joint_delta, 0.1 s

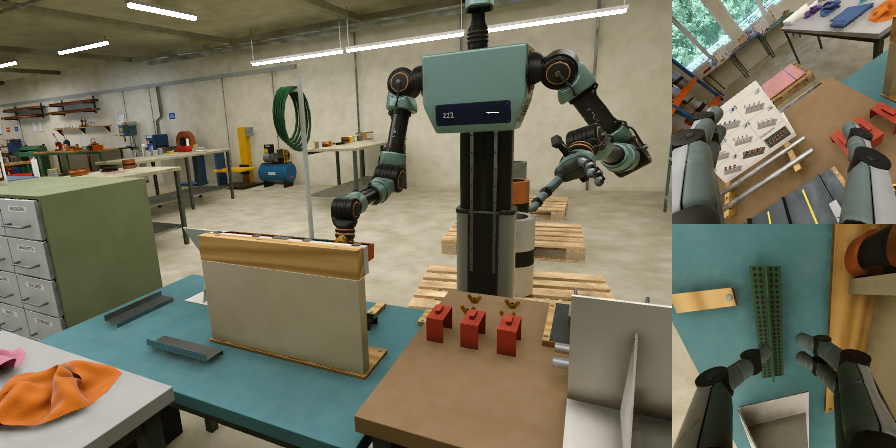R joints 6 7 81 7 -77 2, 492 -293 117, 18 -2 -98, 98 -5 18, 25, tips 0 -22 146, 12 21 146, -12 20 146. L joints -15 35 130 17 -43 76, 536 287 426, 91 -14 -39, -34 -79 -52, 126, tips 0 75 145, 12 -74 147, -12 -74 147. Torso joints 877. Base. Camera 1598 338 614, -84 -49 -23, -49 87 -6

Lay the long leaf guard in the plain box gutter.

R493506471510534510500i500500500m500500500 B500500500
